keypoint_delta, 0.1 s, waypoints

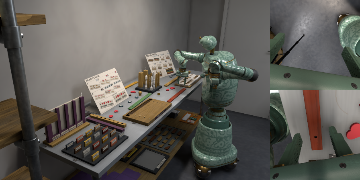R 456 746 2197, 0 100 0, -91 0 41, 52. L 549 611 1576, 0 100 0, 14 0 99, 110. Base. Camera 839, 0 35 94, 100 0 0

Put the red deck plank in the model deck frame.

R502523498495501492504501508 L500500500499499500499499500
